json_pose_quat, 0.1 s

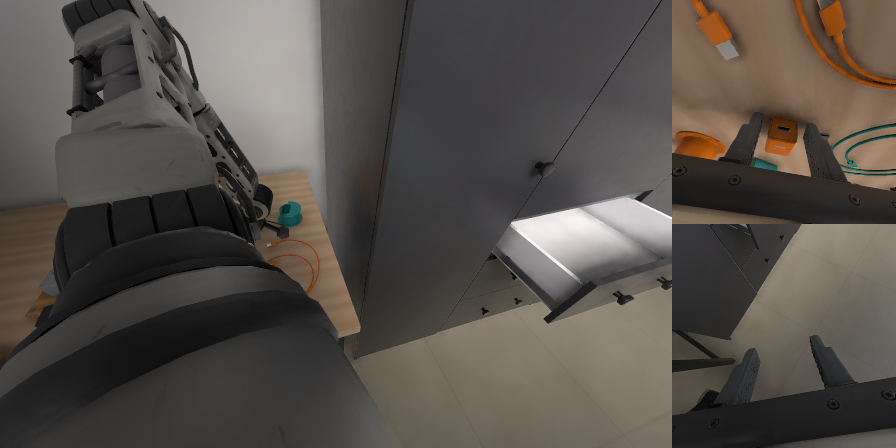R 414 -216 271, 48 23 -85, 43 -90 0, 58. L 90 563 139, -36 30 -88, -65 -76 0, 47. Base. Head 57 42. Camera 86 70 623, 41 62 -67, 84 -55 0
{"right": {"position": [0.414, -0.216, 0.271], "rotation": [0.061, -0.938, -0.210, -0.269], "gripper": 0.058}, "left": {"position": [0.090, 0.563, 0.139], "rotation": [0.082, -0.911, 0.333, 0.228], "gripper": 0.047}, "base": [0.000, 0.000, 0.000], "head": [0.993, 0.734]}

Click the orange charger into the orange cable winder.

{"right": {"rotation": [0.062, -0.938, -0.211, -0.268]}, "left": {"rotation": [0.083, -0.912, 0.332, 0.227], "gripper": 0.007}, "base": [0.000, 0.000, -0.001], "head": [0.992, 0.734]}
